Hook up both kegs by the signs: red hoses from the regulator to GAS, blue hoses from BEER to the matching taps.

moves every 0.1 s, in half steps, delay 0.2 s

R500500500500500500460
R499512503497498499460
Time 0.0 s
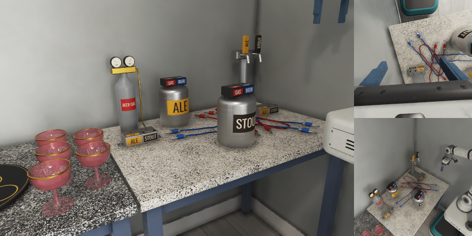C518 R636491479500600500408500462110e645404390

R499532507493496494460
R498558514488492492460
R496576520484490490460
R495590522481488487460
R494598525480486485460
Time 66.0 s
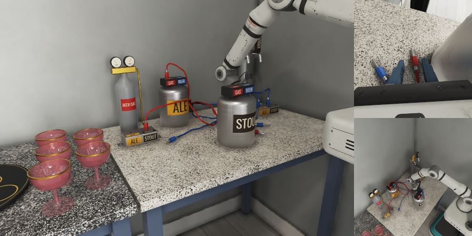C518 R575581481539572443430483431036e590471462

hold
hold
R506520493501506502500
R510540484502510504500
R511544482
R505532487
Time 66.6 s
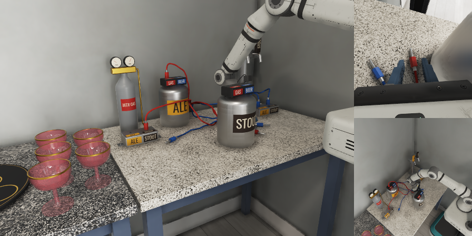C518 R576584479539571441429482432036e590473463

R501520493
R500512496
hold
hold
R502506499500500500465
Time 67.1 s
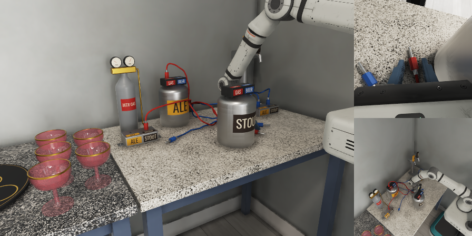C518 R577590477537572441428482433035e589475464

hold
hold
hold
hold
hold
hold
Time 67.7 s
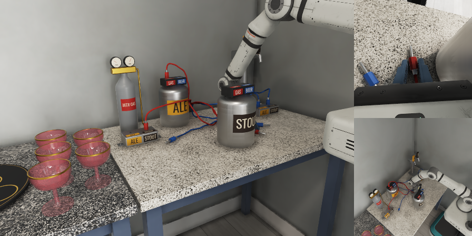C518 R577590477537572441427483433017e589476464

hold
R499480498
R499456498502500504500
R498434510509504511500
R496430520517508519500
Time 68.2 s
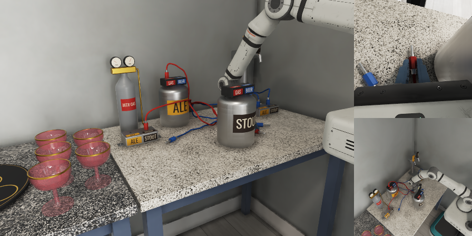C518 R577586477536572441428482433016e590472463

R492428526523510522500
R487430525527508525500
R484430523528508529500
R482432519528508529500
R481434515529508526500
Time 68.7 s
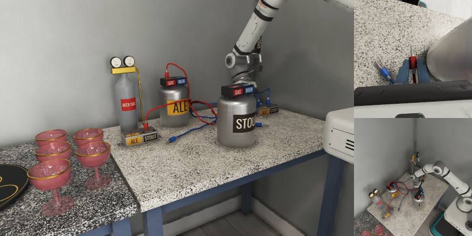C518 R574569483517588455427481435016e599449456

R477436513531506525500
R476438511531506525500
R478436510531506525500
R477438508531508525500
R476438504532508527500
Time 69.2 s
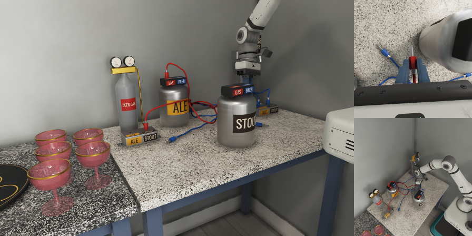C518 R569553486494598480427482434016e609430442

R474438501532508527500
R472438497531508525500
R469440490530508524500
R466442483531508525500
R462444469533508525500
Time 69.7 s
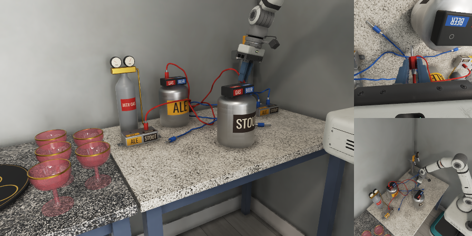C518 R562537486472596508427484434016e617417426

R461448456532510523500
R458454440533512520500
R457462429532512518500
R464474424531514515500
R470484428526516510500
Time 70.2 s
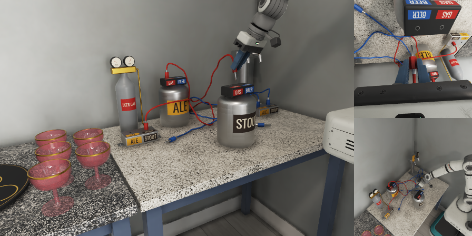C518 R552525474457582537423488437016e623409408

R478496437523516503500
R483504448520514500500
R488510464516512497500
R493510479512510497500
R498508490
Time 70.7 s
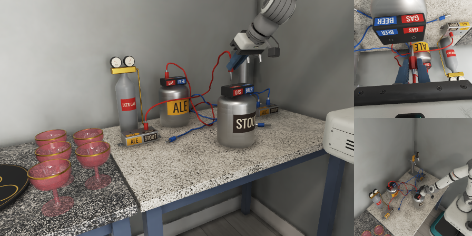C518 R547524460460572556417497445016e621408400

R501504497503504501500
hold
R500500500500500500500
hold
R500498500
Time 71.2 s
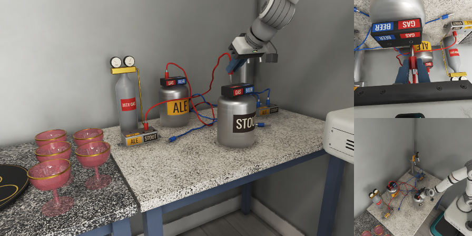C518 R546526458463570561415500448016e617409399

hold
hold
R500502500
R501508502
R503512501
R502514499
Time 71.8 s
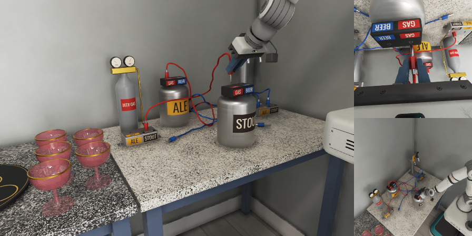C518 R546526458463570560415500448016e618409399

R500514500
R500514500
R500508500
hold
hold
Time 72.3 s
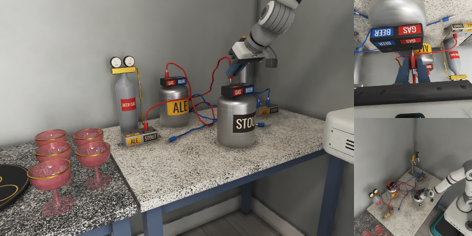C518 R546530458463570560415500448016e614410401

R502512499
R502524499
R502534499497500497500
R502538499493500494500
R502540499
R502546499
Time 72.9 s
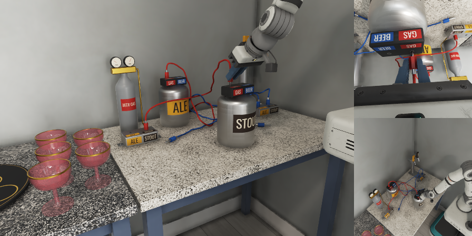C518 R547533458463570561415500448016e610412403

R500536500497500497500
hold
hold
hold
R500512500495500498500
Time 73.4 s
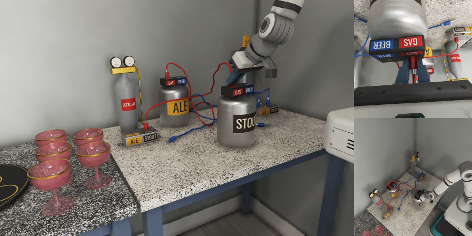C518 R547536458462569561415500448016e608413404

R500498500497500499500
R499494498
hold
hold
R499494498500500500516
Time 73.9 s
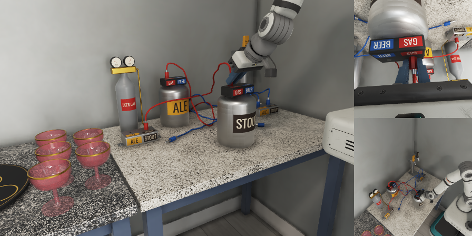C518 R547536458463570561415500448016e609413403

hold
hold
hold
hold
hold
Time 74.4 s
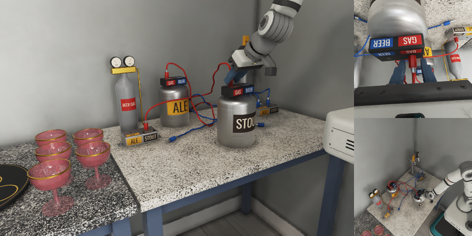C518 R546535458463570561415500448032e609412403

R509486487
R518470472
R527452457499500503500
R524448452495502504500
R507464457487506510500
R484486465477508517500
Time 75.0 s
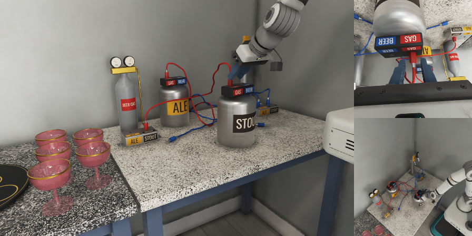C518 R550528452462570560415499448032e620408396

R464508479471512519500
R452520486469514518500
R446528492469514518500
R441532496468514517500
R442536502467516515500
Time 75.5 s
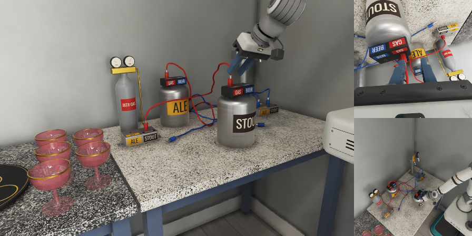C518 R544528445457576549412477459032e619408397

R441538505468516512500
R439540506467516510500
R440540507467518510500
R442542513467520509500
R441544516468520506500
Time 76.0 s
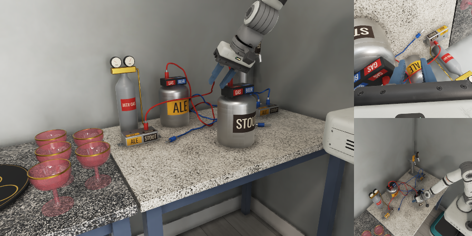C518 R529537446454582533411458481032e605415405

R440544518467520504500
R442546522466520502500
R444546527464522499500
R449546534465522496500
R453548537464524494500
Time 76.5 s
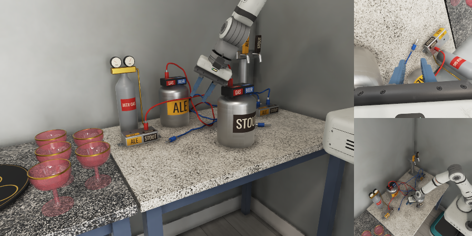C518 R515549451455588516412453510032e590426415

R457550537464524494500
R459552536464524492500
R462554537465522491500
R465560535467522491500
R470564531467522491500
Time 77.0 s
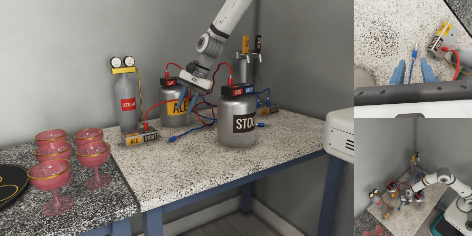C518 R503562460462592496415466541032e579442428

R476564524468522492500
R480558520473520493500
R486546513478516495500
R490534507483510497500
R495518502490506498500
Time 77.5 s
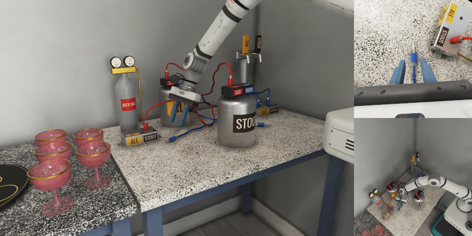C518 R497578466467592478423487562032e572462439

hold
hold
hold
R500500500
R497514497
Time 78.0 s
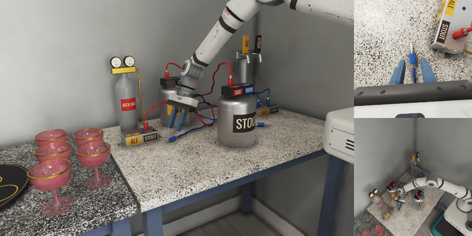C518 R496581467467591474425492566032e571465441

R493538494500498500500
R491552491
R493544494
R496528495
R497514499
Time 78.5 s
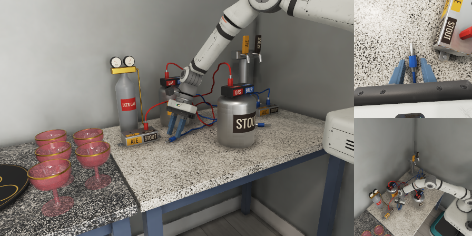C518 R494589466467591473425492565032e568472441

R497508499
hold
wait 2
R497504499503500501468
hold
hold
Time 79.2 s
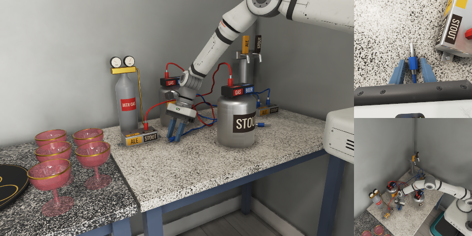C518 R494591466467591473424492565032e568473441

hold
R496504502
hold
hold
hold
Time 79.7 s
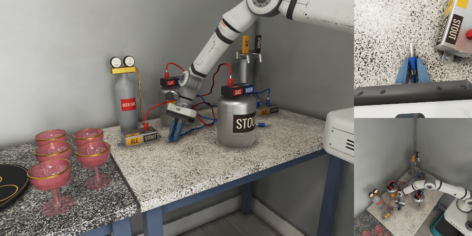C518 R494591465467591474424491565016e568473441

R498482501
R498458501
R505436502510492502500
R515428500521486502500
R521426502529480500500
R525424502533478500500
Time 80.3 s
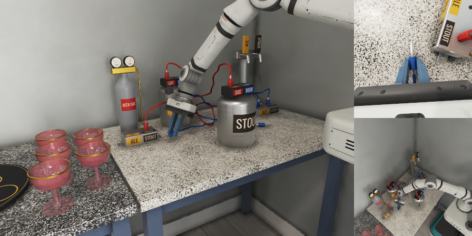C518 R495583466467592477423488562016e570463438

R528426505533478500500
R531426506533478500500
R532430503532478503500
R534430502532476503500
R535430504532476503500
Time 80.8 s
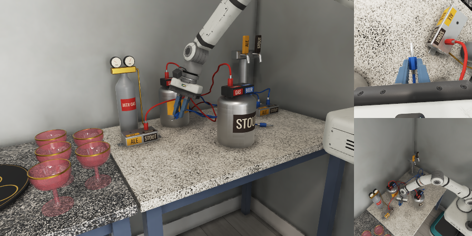C518 R501566467469595495414474544016e576447431

R535432504534476502500
R537434503532478503500
R538434502532478503500
R538436502531476506500
R538438502531474506500
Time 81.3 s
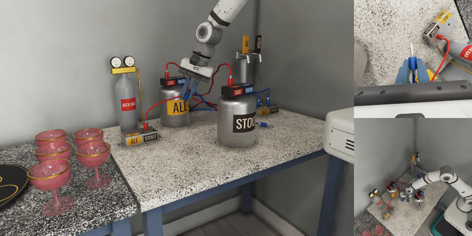C518 R510547467464592517409462513016e590428420

R540442502531476506500
R542444501531476506500
R544446500529474507500
R546448504529474507500
R546450505528472509500
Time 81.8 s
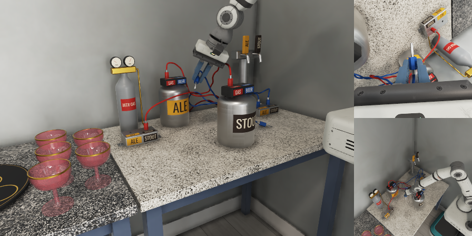C518 R520532468454583531411457482016e604417412

R546452504528472509500
R547454501528472509500
R547456501526470508500
R547460501526470508500
R548464498526470508500
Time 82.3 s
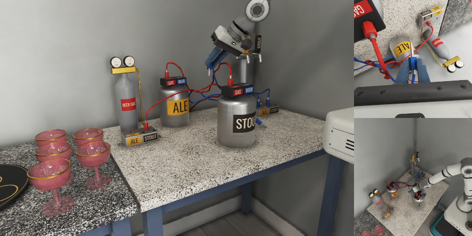C518 R530521468441572537421458455016e616411408

R547470496526470508500
R546476495526468508500
R544484495524466509500
R544494495523466507500
R542502496523468507500
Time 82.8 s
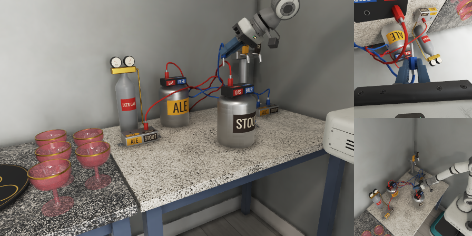C518 R543512467425558532442467425016e629407404

R539510498523468507500
R534520498522466505500
R530528498522466505500
R524534496520466506500
R520538495520466506500
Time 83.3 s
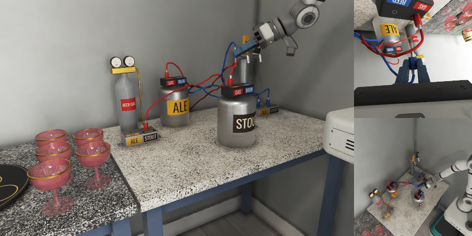C518 R553515466414548519469481407016e629409413

R514538496519468507500
R509536496518470505500
R505530496513476505500
R503522497511482504500
R501512497506490504500
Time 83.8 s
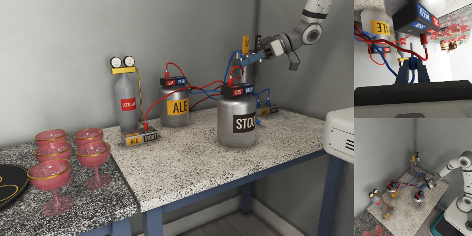C518 R556524465409542502496496400016e626416429

hold
hold
hold
hold
R500480500
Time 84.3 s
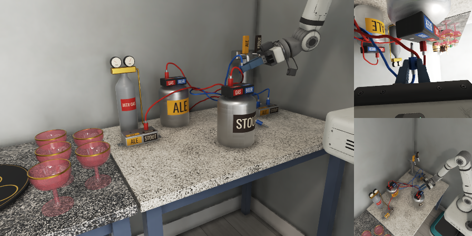C518 R557526465408540498502500400016e625417432

R499458498
R501434497
R501426497
R502432499
R502446499
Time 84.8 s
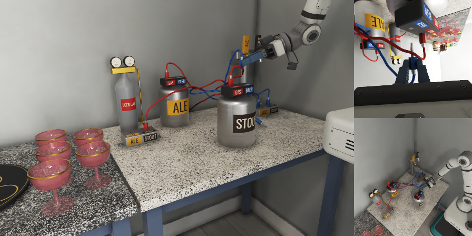C518 R557519465408540498502500400016e628414425

R500468500
hold
hold
hold
hold
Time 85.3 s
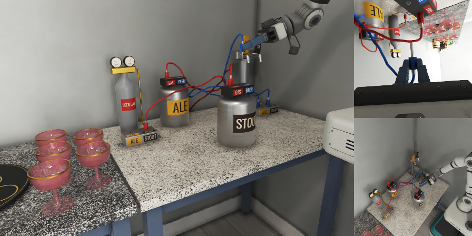C518 R557508465408540498502500400016e632409416

hold
R500518500
R500540500
R500564500
R500574500
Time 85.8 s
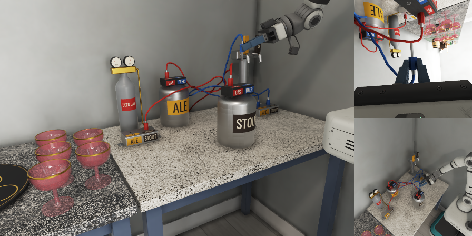C518 R557509465408540498502500400016e632410417

R502570499
R502554499
R502528499
hold
R499500498
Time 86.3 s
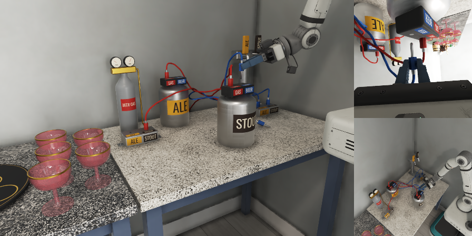C518 R557526465408540498502500400016e625418432

hold
R500500500
hold
hold
R504500498502500499500
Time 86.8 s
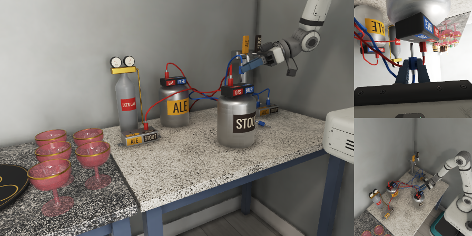C518 R557527465408540498502500400016e625418432

R504502498
R504508498
R500512500
R500516500
R500512500
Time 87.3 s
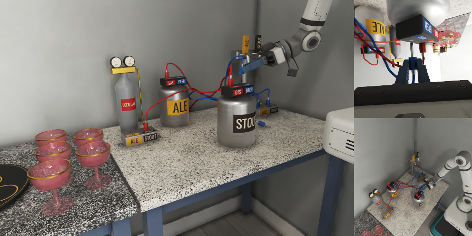C518 R557528465408540498502501400016e625418433

hold
R501502502501500497500
hold
hold
R503512501
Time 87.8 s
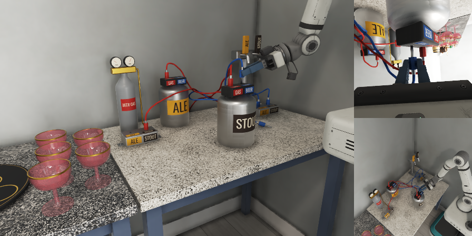C518 R557530465409540498503500400016e624419434

R501524502
R501534502500500496500
R501540502500500489500
R503540501
R501548502499502494500
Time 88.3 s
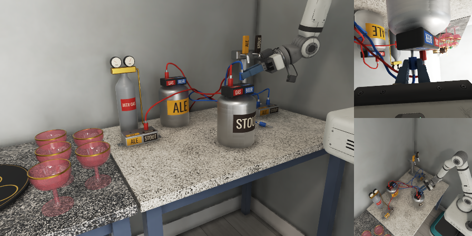C518 R557533465409540497503501400016e623421438

R501538502
hold
hold
R503532501
R501534502
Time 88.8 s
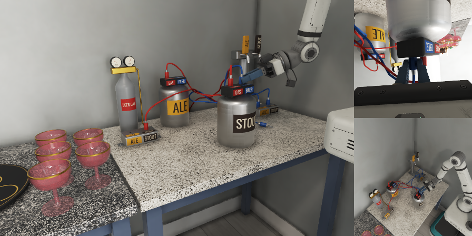C518 R557536465408539498503501400016e621424441

hold
hold
R501526502500500489500
R501516502500500491500
R501506502499500494500
R501496502
